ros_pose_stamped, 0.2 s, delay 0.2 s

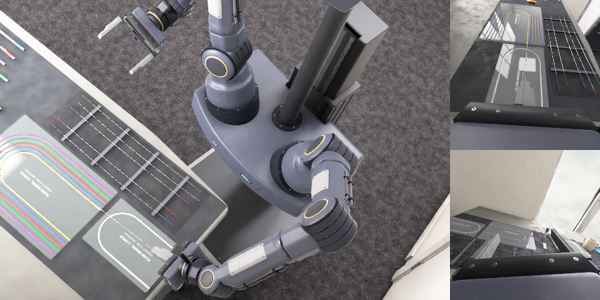R 298 -367 228, 99 12 -7, 14 -92 37, 110. L 517 79 53, 13 -76 -64, -98 -17 0, 0. Camera 902 405 1661, -39 -24 -89, -74 66 15
right_pose: {position: {x: 0.2983, y: -0.3670, z: 0.2276}, orientation: {x: 0.709, y: 0.182, z: 0.675, w: 0.088}}
right_gripper: {position: 0.1100}
left_pose: {position: {x: 0.5167, y: 0.0787, z: 0.0531}, orientation: {x: 0.694, y: -0.580, z: 0.326, w: 0.276}}
left_gripper: {position: 0.0000}

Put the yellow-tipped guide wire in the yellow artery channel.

right_pose: {position: {x: 0.2982, y: -0.3667, z: 0.2278}, orientation: {x: 0.709, y: 0.182, z: 0.676, w: 0.088}}
left_pose: {position: {x: 0.5258, y: 0.0265, z: 0.0296}, orientation: {x: 0.702, y: -0.586, z: 0.311, w: 0.260}}
